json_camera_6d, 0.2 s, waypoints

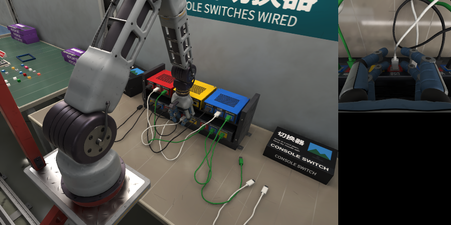R 56 32 988, -1 77 63, -82 -37 44, 27, tips 19 -21 147, 18 21 147, -18 22 147, -18 -22 147. Base. Camera 1481, 2 -80 -59
{"arm": {"position": [0.056, 0.032, 0.988], "rotation": [-0.569, 0.519, -0.638, -0.822, -0.366, 0.436], "gripper": 0.027, "thumb": [0.019, -0.021, 0.147], "index": [0.018, 0.021, 0.147], "middle": [-0.018, 0.022, 0.147], "ring": [-0.018, -0.022, 0.147]}, "base": [0.000, 0.000, 0.000]}

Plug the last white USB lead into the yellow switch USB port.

{"arm": {"position": [0.052, 0.025, 0.975], "rotation": [-0.576, 0.516, -0.634, -0.817, -0.370, 0.442], "gripper": 0.027, "thumb": [0.019, -0.021, 0.147], "index": [0.018, 0.021, 0.147], "middle": [-0.018, 0.022, 0.147], "ring": [-0.018, -0.022, 0.146]}, "base": [0.000, -0.001, 0.000]}
